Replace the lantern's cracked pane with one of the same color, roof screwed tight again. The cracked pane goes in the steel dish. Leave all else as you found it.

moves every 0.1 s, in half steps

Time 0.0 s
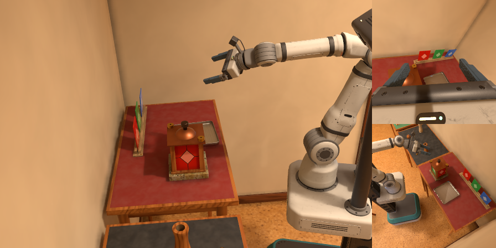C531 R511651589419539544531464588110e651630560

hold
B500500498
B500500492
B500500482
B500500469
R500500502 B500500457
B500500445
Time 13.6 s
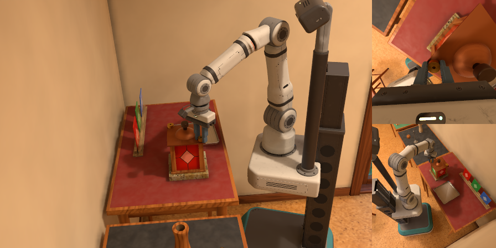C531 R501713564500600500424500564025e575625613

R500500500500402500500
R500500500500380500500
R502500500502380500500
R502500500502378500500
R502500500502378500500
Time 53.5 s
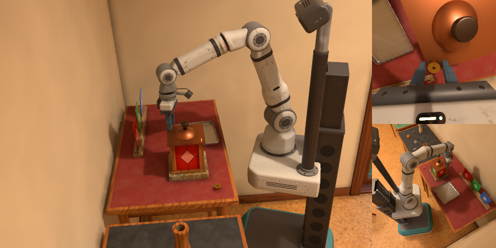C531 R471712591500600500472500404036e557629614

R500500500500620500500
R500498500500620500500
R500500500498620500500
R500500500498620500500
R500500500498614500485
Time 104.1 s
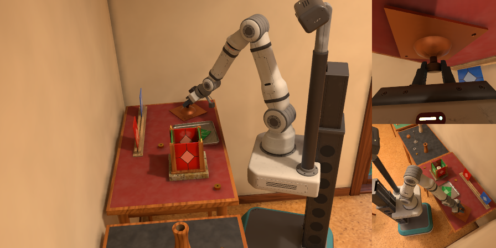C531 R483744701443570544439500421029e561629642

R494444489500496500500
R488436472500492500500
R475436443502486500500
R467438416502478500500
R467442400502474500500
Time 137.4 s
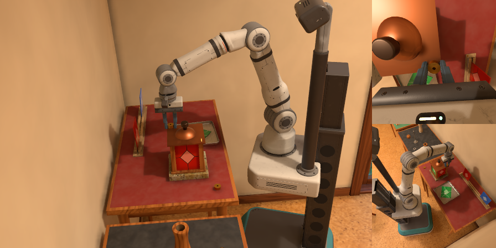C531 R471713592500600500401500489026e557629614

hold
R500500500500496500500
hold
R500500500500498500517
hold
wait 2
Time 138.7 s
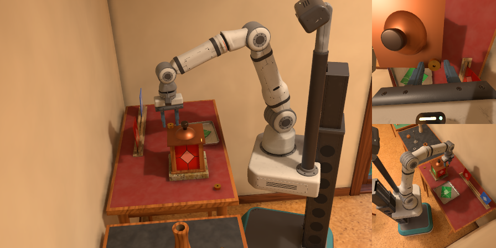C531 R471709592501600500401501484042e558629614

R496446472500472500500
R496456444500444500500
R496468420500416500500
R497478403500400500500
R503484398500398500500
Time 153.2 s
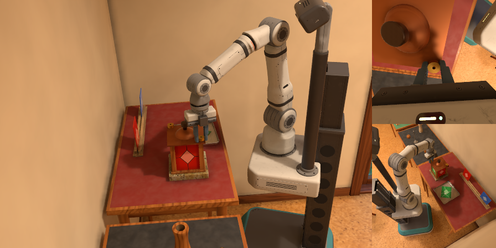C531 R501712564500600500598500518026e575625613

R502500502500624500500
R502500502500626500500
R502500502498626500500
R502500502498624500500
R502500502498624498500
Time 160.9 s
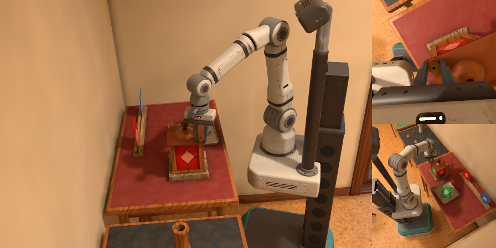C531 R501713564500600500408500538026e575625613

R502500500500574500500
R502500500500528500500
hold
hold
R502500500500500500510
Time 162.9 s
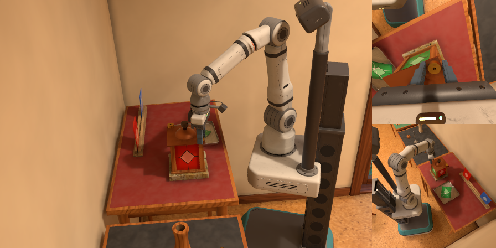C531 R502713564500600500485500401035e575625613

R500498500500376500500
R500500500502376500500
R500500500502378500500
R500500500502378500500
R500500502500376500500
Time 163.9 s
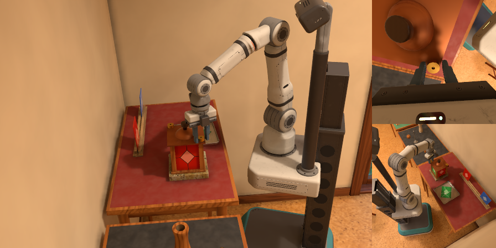C531 R502713564500600500586500550035e575625613

R498500500500386500481
R500498500500428500500
R500500500500472500500
hold
R502500502500508500500
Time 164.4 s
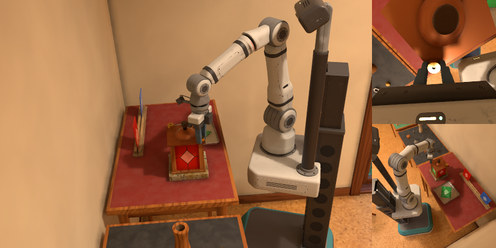C531 R501713564500600500547500588026e574625613

R502500502500548500500
R502500502500590500500
R502500502500610500500
R502500502500616500500
R502500502498618500500
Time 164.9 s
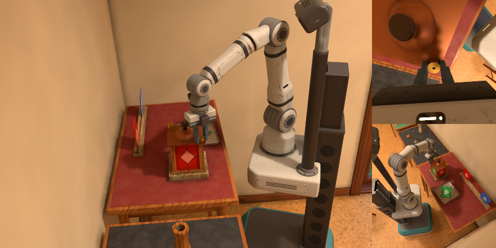C531 R501713564500600500594500534026e574625613

R502500502498616500500
R502500502500616500500
R502500502500618500500
R502500502500618500500
R502500502498616500500
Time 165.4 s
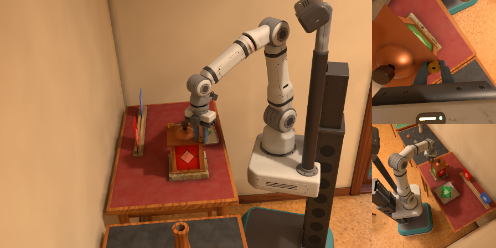C531 R501713564500600500576500435026e575625613

R502500502498616500500
R502500502498618498500
R502500502498618498500
R502500502498618498500
R502500500498616498500
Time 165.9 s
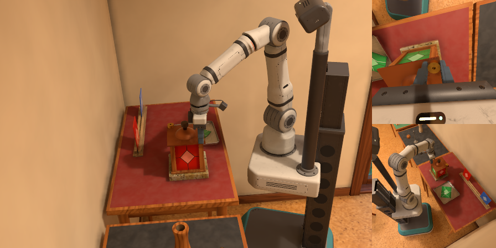C531 R501713564500600500482500402026e575625613

R502500500498616500500
R502498500498618500500
R502498500498618500500
R502498500498618500500
R500500500500482500500
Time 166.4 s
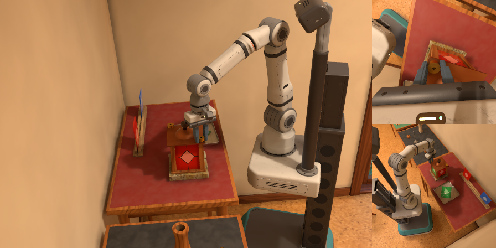C531 R501713564500600500406500466027e574625613

R500500502
hold
hold
hold
R500500502502500500516
hold
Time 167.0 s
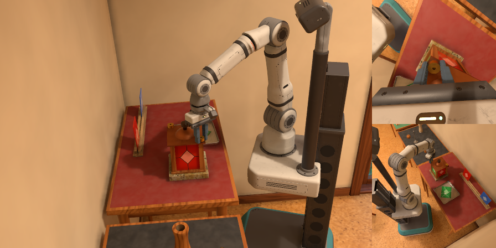C531 R501713564500600500420500440026e574625613

hold
hold
R500496500
R500478500
R498458502498500502500
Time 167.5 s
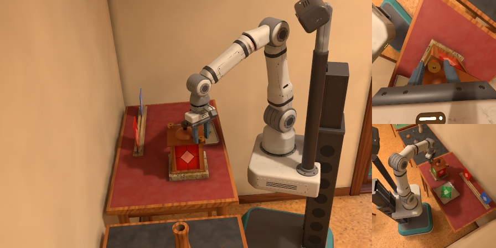C531 R501711564500600501420501440042e575625613

R493444509497504507500
R487440524494510511538
R473440549487520524500
R463440574481530537500
R459444591480534543500
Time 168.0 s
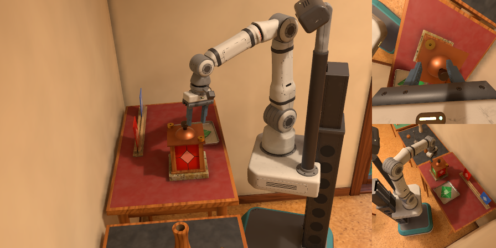C531 R496696574483598493414481453058e587624621

R456448596483534545500
R452458598484530543500
R453466602488528540500
R456472608491528536500
R460476609495526535500
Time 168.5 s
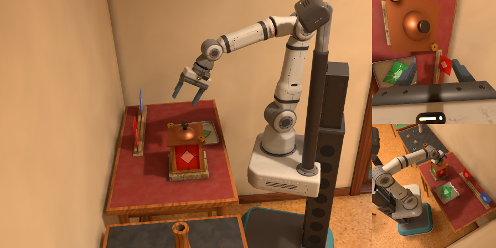C531 R484686600446584490418445482080e605625626

R468476606499524533500
R479478598500522528500
R487482575501516522500
R493488550502512514500
R495496523
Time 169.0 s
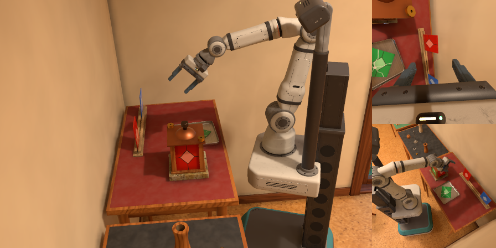C531 R479680622428569500431428495080e613627622

R497500509500502502500
R498500502500500502500
hold
hold
hold
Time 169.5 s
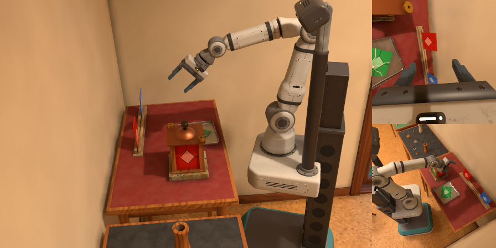C531 R478680623427568501432427495080e613627622

hold
hold
hold
hold
hold
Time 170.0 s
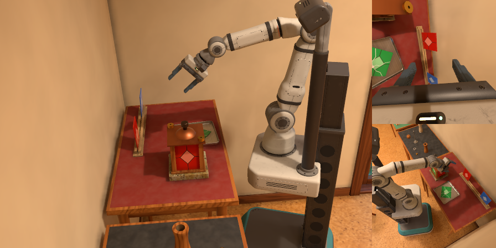C531 R478680623427568501432427495080e613627622

done
